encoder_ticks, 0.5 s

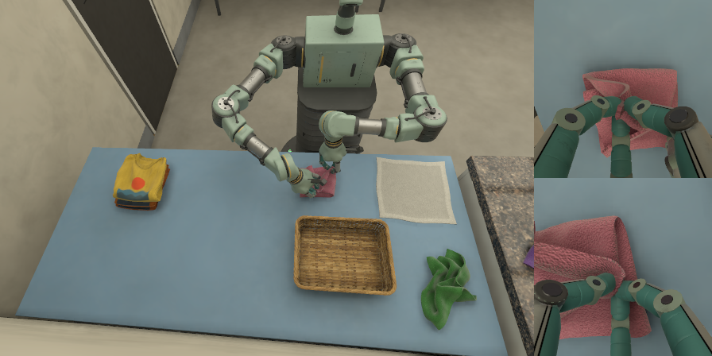R joints 93 35 -105 91 -83 69 -108, 515 -85 841, -11 47 -88, 68 -61 -41, 1, tips 0 -16 145, -1 0 144, -9 2 143. L joints 93 8 -90 103 -132 118 78, 438 -18 886, 9 10 -99, 91 39 12, 2, tips 0 10 147, 8 -5 148, -6 -6 148. Torso joints 280. Base. Camera 1026 -159 1835, -49 -10 -87, -8 99 -7
3104,2443,857,3080,1108,2834,820,1,0,-16,145,-1,0,144,-9,2,143,3103,2144,1024,3223,549,3386,2941,2,0,10,147,8,-5,148,-6,-6,148,280,0,0,2048

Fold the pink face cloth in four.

3104,2443,857,3079,1108,2834,820,32,0,12,127,-32,-18,109,21,-12,117,3119,2023,982,3161,502,3488,3142,12,0,-8,138,-14,8,133,14,8,133,280,0,0,2048
